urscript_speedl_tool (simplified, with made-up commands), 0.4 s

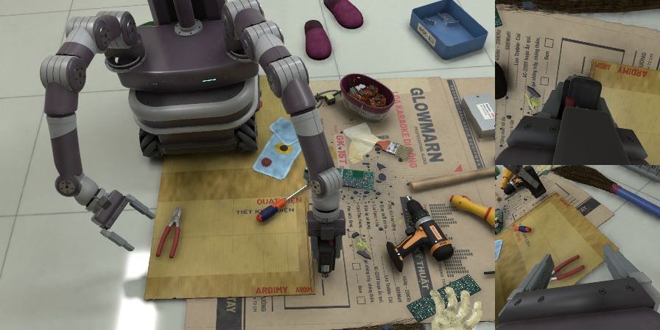R -397 1175 752, 69 67 -29, -47 10 -88, 94. L 100 1243 701, -1 94 -34, -100 0 2, 50. Camera 1335, -7 77 63, 100 9 0

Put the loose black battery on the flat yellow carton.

right: speedl(in_tool([0.000, -0.001, 0.000, 0.00, 0.00, 0.00]), a=5)
right: rq_move(0)
left: speedl(in_tool([-0.023, 0.222, -0.013, -0.05, 0.01, 0.13]), a=5)
left: rq_move(147)
